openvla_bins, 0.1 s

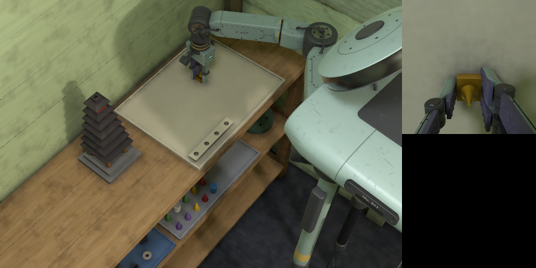R -1 -198 1954, 1 58 81, -70 -57 42, 26. Base. Camera 2247, -1 -58 -81

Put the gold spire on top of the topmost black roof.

128 127 126 128 128 128 34 128 128 128
